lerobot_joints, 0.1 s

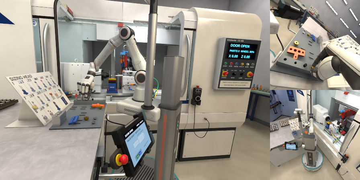R joints -9 19 117 27 75 -156, 458 213 982, 3 11 -99, -39 91 9, 0, tips 21 51 176, 23 80 178, 9 62 98, -14 57 87, -30 57 78. Torso joints 582. Base. Camera -393 911 1273, 49 -85 -20, -86 -51 4
{"j1.pos": -8.7, "j2.pos": 18.7, "j3.pos": 116.6, "j4.pos": 26.7, "j5.pos": 74.9, "j6.pos": -156.1, "grip.pos": 0, "thumb_x.pos": 21.2, "thumb_y.pos": 51.0, "thumb_z.pos": 176.1, "index_x.pos": 23.2, "index_y.pos": 79.9, "index_z.pos": 177.9, "middle_x.pos": 8.9, "middle_y.pos": 62.3, "middle_z.pos": 98.1, "ring_x.pos": -13.9, "ring_y.pos": 57.1, "ring_z.pos": 87.0, "little_x.pos": -29.9, "little_y.pos": 57.0, "little_z.pos": 78.1, "t1.pos": 582.4, "forward.pos": 0.0, "left.pos": 0.0, "turn_left.pos": 0.0}

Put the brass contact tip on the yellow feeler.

{"j1.pos": -8.7, "j2.pos": 18.3, "j3.pos": 116.5, "j4.pos": 26.4, "j5.pos": 75.4, "j6.pos": -155.8, "grip.pos": 0, "thumb_x.pos": 22.9, "thumb_y.pos": 61.8, "thumb_z.pos": 172.8, "index_x.pos": 24.2, "index_y.pos": 70.3, "index_z.pos": 174.7, "middle_x.pos": 8.9, "middle_y.pos": 62.2, "middle_z.pos": 94.1, "ring_x.pos": -13.9, "ring_y.pos": 58.2, "ring_z.pos": 83.1, "little_x.pos": -29.9, "little_y.pos": 57.9, "little_z.pos": 75.2, "t1.pos": 582.4, "forward.pos": 0.0, "left.pos": 0.0, "turn_left.pos": 0.0}
